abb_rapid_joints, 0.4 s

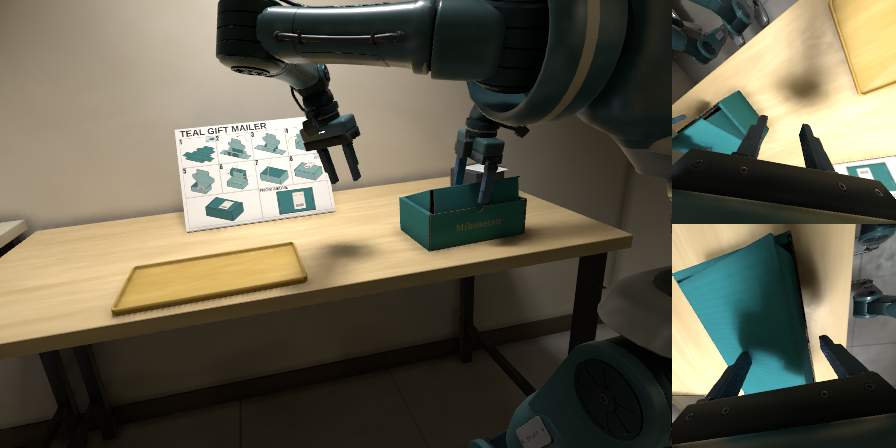R joints 92 6 -107 89 85 -68 -9, 449 55 118, 13 9 -99, -99 -4 -14, 95. L joints 105 63 -115 91 111 -72 -20, 481 331 175, 1 -26 -97, 67 72 -18, 45. Torso joints 405. Base. Camera -390 519 380, 93 -17 -33, -21 -97 -8
T_ROB_R: MoveAbsJ [92.3,6.5,-106.7,88.8,85.4,-67.7,-8.9], vmax, fine, tool0;
T_ROB_R: g_MoveTo 94.7;
T_ROB_L: MoveAbsJ [105.3,62.5,-115.2,90.8,110.8,-71.6,-19.5], vmax, fine, tool0;
T_ROB_L: g_MoveTo 45.4;
Set_torso [404.7];
Set_base [0.0,0.0,0.0];

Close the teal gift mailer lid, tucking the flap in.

T_ROB_R: MoveAbsJ [88.6,5.8,-105.9,84.2,89.9,-68.7,-14.0], vmax, fine, tool0;
T_ROB_R: g_MoveTo 110.0;
T_ROB_L: MoveAbsJ [105.3,62.5,-115.2,90.7,110.8,-71.7,-19.6], vmax, fine, tool0;
